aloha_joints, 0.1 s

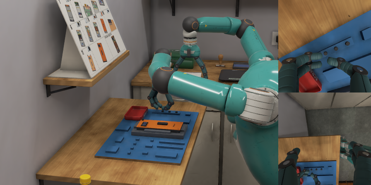R joints -18 116 65 115 -62 97 45, 378 -335 1030, 1 -1 -100, -100 0 -1, 126, tips 0 -75 146, 12 74 147, -12 74 147. L joints 124 18 -75 74 -85 90 -127, 471 -143 928, 5 -2 -100, -87 50 -5, 11, tips 0 14 129, 12 -13 130, -12 -13 130. Torso joints 395. Base. Camera 89 1681 1602, 24 -92 -30, -97 -25 -2
[2.169, 0.311, -1.300, 1.285, -1.479, 1.579, -2.221, 0.08, 0.000, 0.014, 0.129, 0.012, -0.013, 0.130, -0.012, -0.013, 0.130, -0.309, 2.030, 1.141, 2.009, -1.089, 1.693, 0.778, 1.00, 0.000, -0.075, 0.146, 0.012, 0.074, 0.147, -0.012, 0.074, 0.147, 0.395, 0.000, 0.000, 0.000]

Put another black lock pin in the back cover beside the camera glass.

[2.165, 0.310, -1.303, 1.288, -1.482, 1.575, -2.217, 0.09, 0.000, 0.014, 0.129, 0.012, -0.014, 0.130, -0.012, -0.014, 0.130, -0.309, 2.030, 1.141, 2.008, -1.089, 1.693, 0.778, 1.00, 0.000, -0.075, 0.146, 0.012, 0.074, 0.147, -0.012, 0.074, 0.147, 0.395, 0.000, 0.000, 0.000]
